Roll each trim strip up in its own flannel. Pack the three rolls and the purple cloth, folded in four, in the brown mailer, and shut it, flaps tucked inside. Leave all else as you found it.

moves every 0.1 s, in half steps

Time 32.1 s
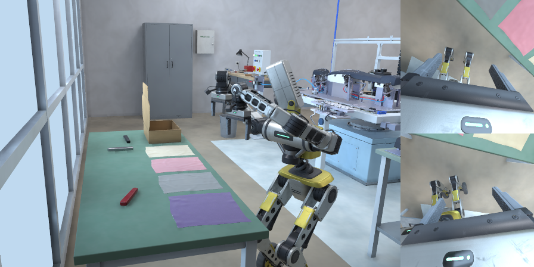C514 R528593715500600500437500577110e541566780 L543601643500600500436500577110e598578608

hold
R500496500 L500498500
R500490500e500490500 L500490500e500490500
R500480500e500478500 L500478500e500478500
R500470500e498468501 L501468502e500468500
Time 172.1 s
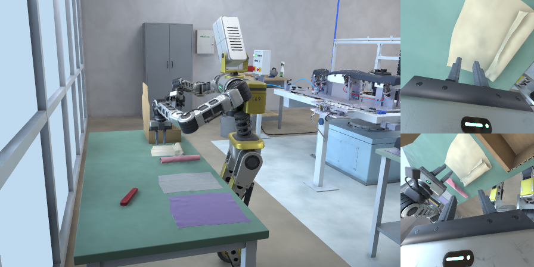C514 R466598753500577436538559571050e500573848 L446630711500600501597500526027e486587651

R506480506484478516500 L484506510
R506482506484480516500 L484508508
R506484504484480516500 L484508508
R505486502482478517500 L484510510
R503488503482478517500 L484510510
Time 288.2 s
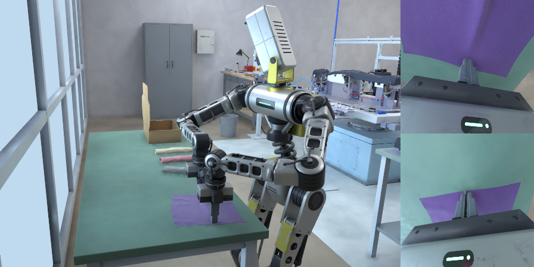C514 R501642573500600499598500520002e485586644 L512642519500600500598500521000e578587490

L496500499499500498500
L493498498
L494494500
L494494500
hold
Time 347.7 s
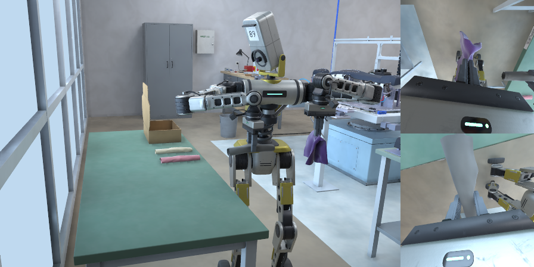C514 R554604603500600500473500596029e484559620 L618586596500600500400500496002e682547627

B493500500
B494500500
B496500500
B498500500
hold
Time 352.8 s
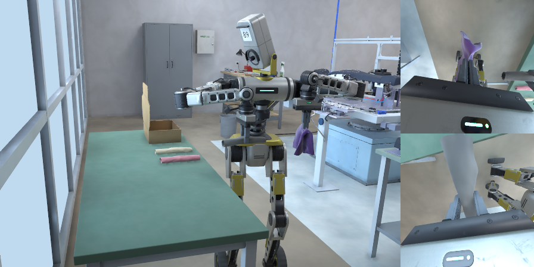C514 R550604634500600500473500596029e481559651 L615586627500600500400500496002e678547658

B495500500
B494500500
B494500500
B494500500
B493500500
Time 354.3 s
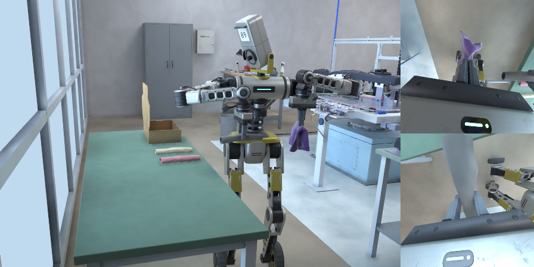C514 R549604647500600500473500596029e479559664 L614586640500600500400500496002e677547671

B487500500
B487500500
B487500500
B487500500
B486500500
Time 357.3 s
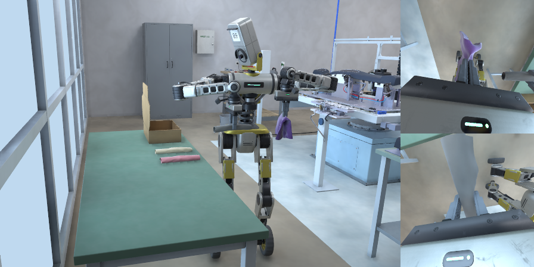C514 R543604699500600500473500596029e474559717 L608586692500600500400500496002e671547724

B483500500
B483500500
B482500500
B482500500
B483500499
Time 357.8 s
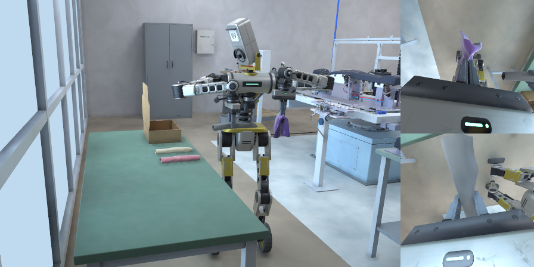C514 R542604709500600500473500596029e473559726 L607586702500600500400500496002e670547733

B483500499
B483500500
B483500501
B483500500
B484500500
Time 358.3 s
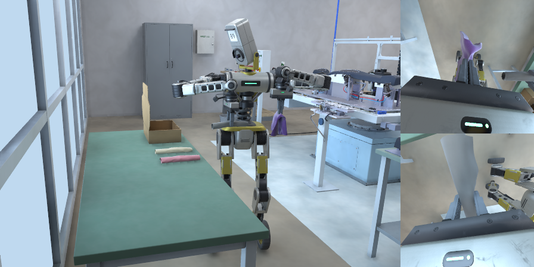C514 R541604718500600500473500596029e472559735 L606586711500600500400500496002e669547742

B484500500
B484500500
B484500500
B485500500
B485500500
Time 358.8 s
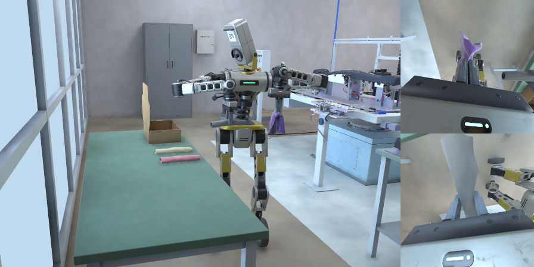C514 R540604727500600500473500596029e471559744 L605586720500600500400500496002e668547751

B485500500
B486500500
B486500500
B486500500
B487500500
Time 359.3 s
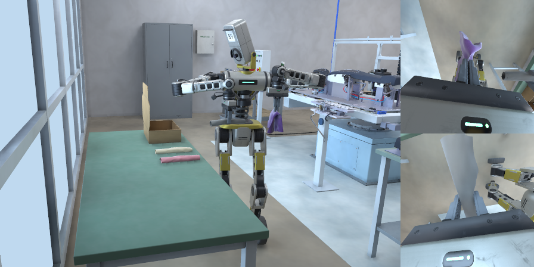C514 R539604734500600500473500596029e470559752 L604586727500600500400500496002e667547758

B488500500
B488500500
B488500500
B488500500
B489500500
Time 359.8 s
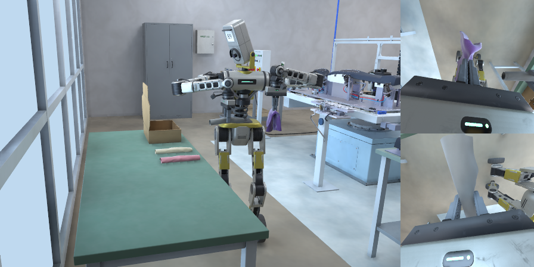C514 R539604741500600500473500596029e469559758 L603586734500600500400500496002e667547765

B489500500
B490500500
B490500500
B491500500
B491500500
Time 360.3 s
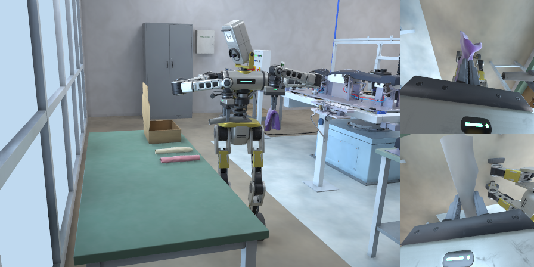C514 R538604746500600500473500596029e469559764 L603586739500600500400500496002e666547770

B492500500
B492500500
B493500500
B493500499
B494500499
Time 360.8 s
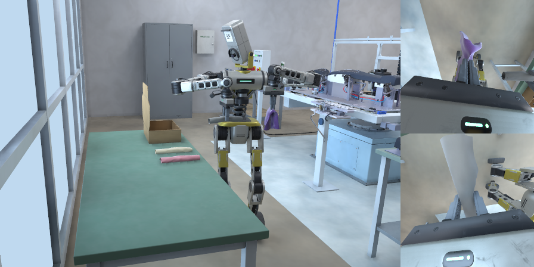C514 R538604751500600500473500596029e468559768 L602586743500600500400500496002e666547774

B495500500
B495500501
B495500500
B496500500
B497500500
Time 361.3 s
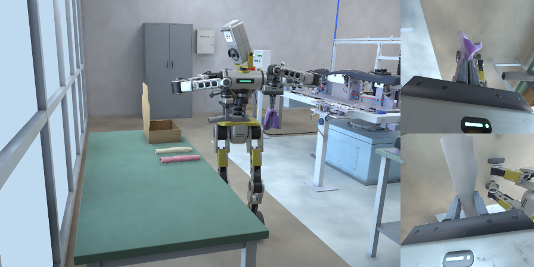C514 R537604753500600500473500596029e468559771 L602586746500600500400500496002e665547777

B498500500
B498500500
hold
B499500500
hold
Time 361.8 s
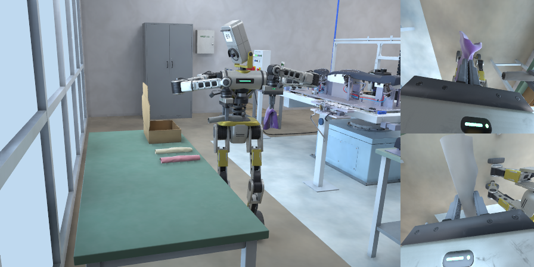C514 R537604754500600500473500596029e468559771 L602586747500600500400500496002e665547778

B500500499
B500500497
B501500494
B501500492
B502500490
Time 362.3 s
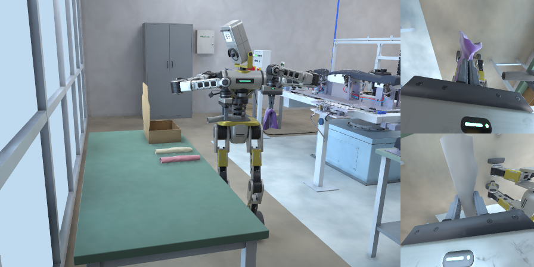C514 R536604754500600500475500597029e467559773 L600586746500600500400500498002e664547776

B502500488
B503500486
B503500485
B503500484
B503500483
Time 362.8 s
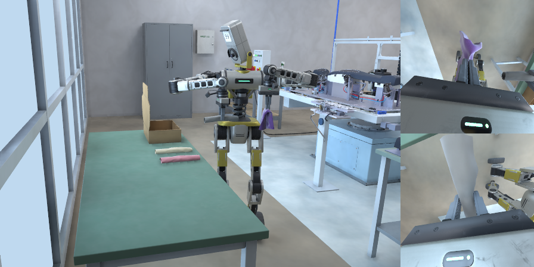C514 R531604755500600500480500598029e463559777 L595586743500600500400500503002e660547770

B504500483
B504500483
B503500484
B502500485
B502500486
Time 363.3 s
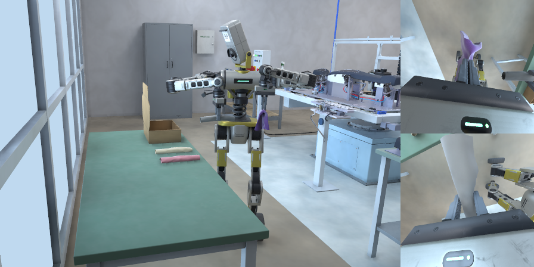C514 R526604756500600500486500599029e459559782 L589586740500600500400500509002e656547763

B503500488
B503500490
B502500492
B501500493
hold
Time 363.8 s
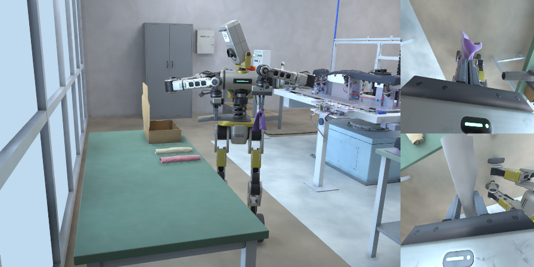C514 R522604756500600500489500599029e457559785 L585586738500600500401500513002e653547758

B500500498
B500500498
B501500496
B501500494
B502500491
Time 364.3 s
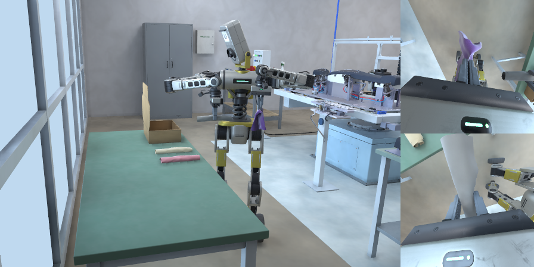C514 R521604756500600500491500600029e456559786 L583586738500600500401500514002e651547757

B502500489
B503500487
B503500486
B503500485
B503500484
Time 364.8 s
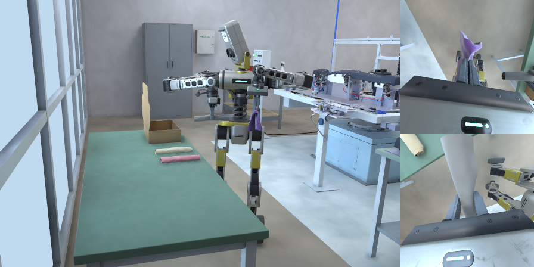C514 R517604757500600500496500600029e453559790 L578586736500600500402500519002e647547751

B503500483
B503500483
B503500483
B503500484
B503500485
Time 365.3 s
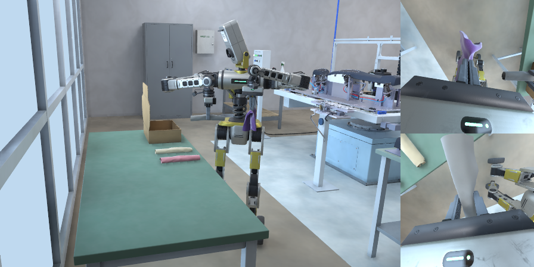C514 R511604759500600500502500600029e450559796 L571586734500600500403500525002e641547745

B503500487
B503500489
B502500491
B501500492
B501500494
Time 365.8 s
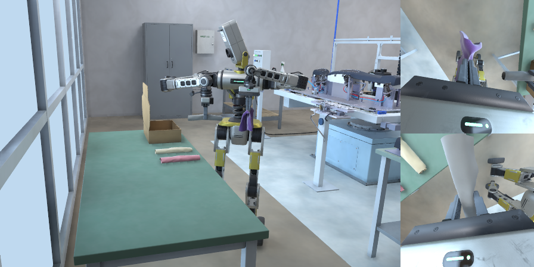C514 R508604760500600500506500600029e448559800 L567586732500600500404500529002e637547741

hold
hold
B500500498
B501500495
B501500492
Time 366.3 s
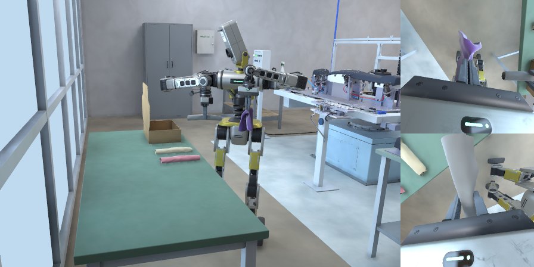C514 R507604761500600500507500600029e447559801 L566586732500600500405500530002e636547740

B502500490
B502500488
B503500487
B503500486
B503500484
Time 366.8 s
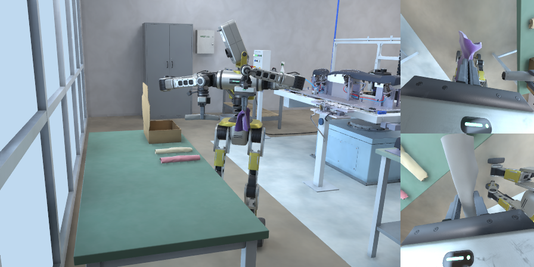C514 R503604762500600500512500599029e446559805 L560586731500600500406500535002e631547736

B503500483
B503500483
B504500483
B504500484
B503500485
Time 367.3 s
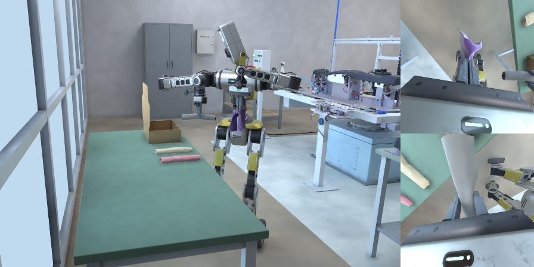C514 R498604765500600500518500598029e443559811 L553586730500600500409500541002e624547730

B502500486
B502500487
B502500489
B502500491
B502500493
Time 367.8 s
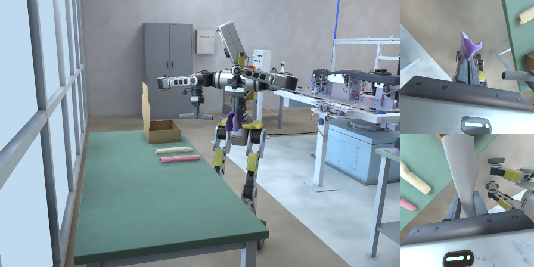C514 R495604767500600500522500597029e442559816 L548586730500600500411500545002e618547727

B501500495
hold
B500500499
B501500497
B501500494
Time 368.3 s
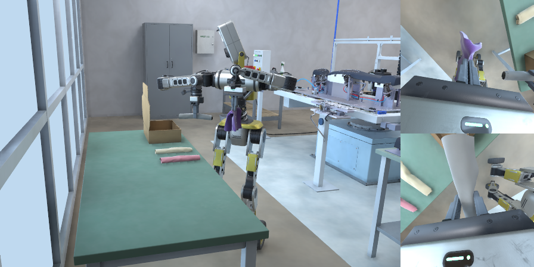C514 R494604768500600500524500597029e442559817 L547586730500600500411500546002e617547726

B501500492
B502500490
B503500488
B503500486
B503500485
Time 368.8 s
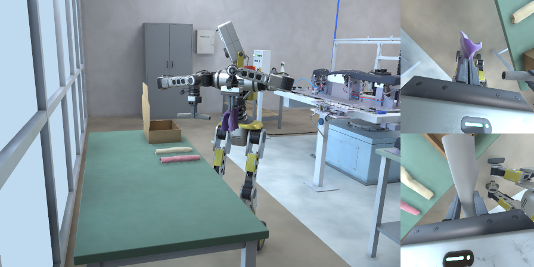C514 R490604769500600500528500596029e441559821 L542586729500600500413500549002e612547723

B503500484
B503500483
B503500483
B503499483
B503499484
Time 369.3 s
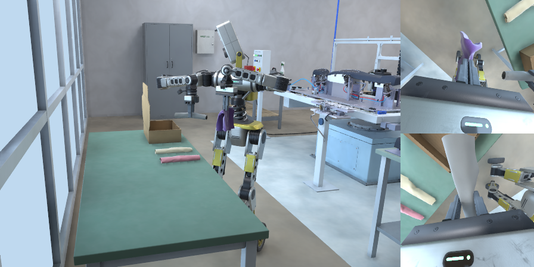C514 R486604773500600500534500594029e439559827 L535586730500600500416500555002e604547719

B503500485
B503501486
B503500487
B502500489
B502500491
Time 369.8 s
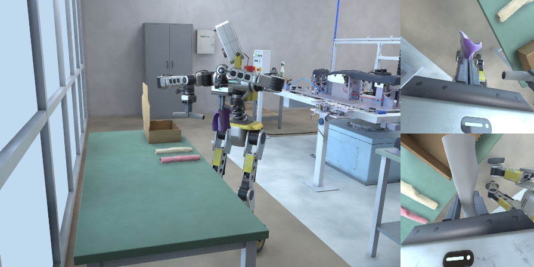C514 R482604776500600500538500592029e438559832 L529586730500600500419500559002e598547715

B502500493
B501500495
hold
B500500499
B501500497
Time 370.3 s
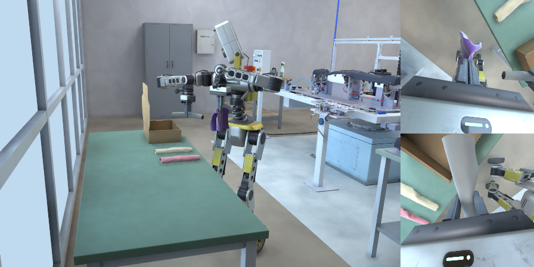C514 R481604777500600500540500592029e438559834 L527586731500600500420500560002e596547714

B501500494
B501500492
B502500491
B503500489
B503500486
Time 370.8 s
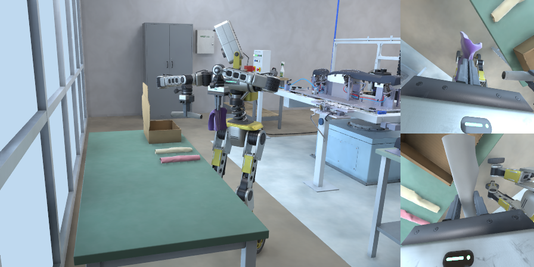C514 R479604779500600500543500590029e438559837 L524586731500600500422500563002e592547713

B503500485
B503500484
B503500483
B503500483
B503500483
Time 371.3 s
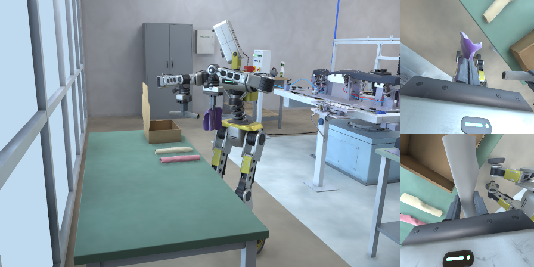C514 R475604783500600500548500588029e438559844 L517586732500600500426500567002e583547710

B503500484
B503500484
B503500485
B503500487
B502500489
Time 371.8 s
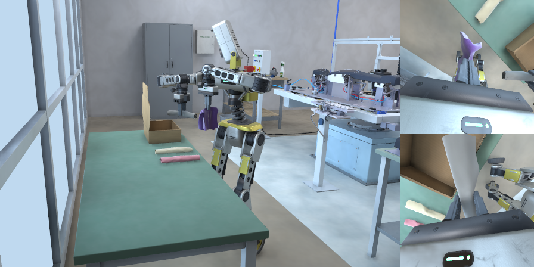C514 R472604786500600500553500585029e438559849 L510586734500600500430500571002e576547708

B502500490
B502500492
B501500495
hold
B500500499
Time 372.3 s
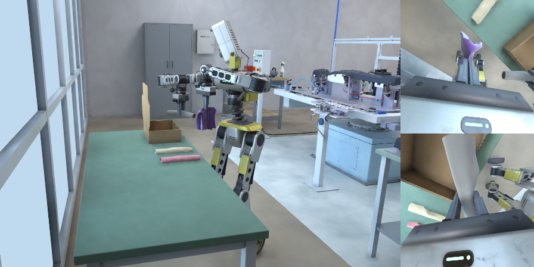C514 R470604788500600500555500583029e438559852 L507586735500600500432500573002e572547707

B501500498
B501500495
B501500493
B502500491
B502500489
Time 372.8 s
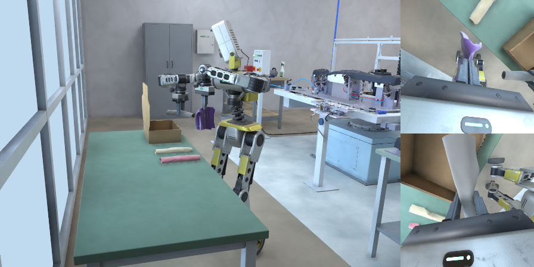C514 R469604790500600500557500582029e438559854 L505586735500600500433500574002e570547706

B502500487
B503500485
B503499484
B503499484
B503500483
